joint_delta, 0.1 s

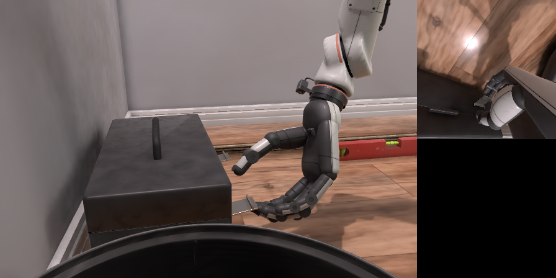R joints 20 83 84 54 46 44, 603 12 116, 52 77 -36, -49 -7 -87, 55, tips 21 29 176, 30 105 178, 6 105 178, -18 106 173, -39 108 155. Torso joints 131. Camera 292 492 405, 62 -72 -33, -76 -64 -3

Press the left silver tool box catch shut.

R492476517503500509500t500500500i500500500m500500500r500500500l500500500
